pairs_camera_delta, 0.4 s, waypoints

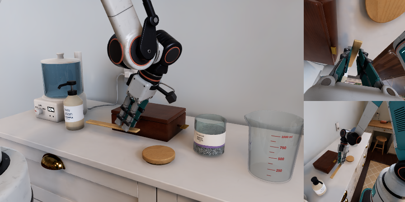R -76 58 810, -42 78 46, -49 23 -84, 23. Camera 353, 0 -96 -27

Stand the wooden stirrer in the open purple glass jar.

position x=+51 y=-83 z=-35 rotation rx=-6.0 ry=+3.7 rz=-11.4 grip=-23
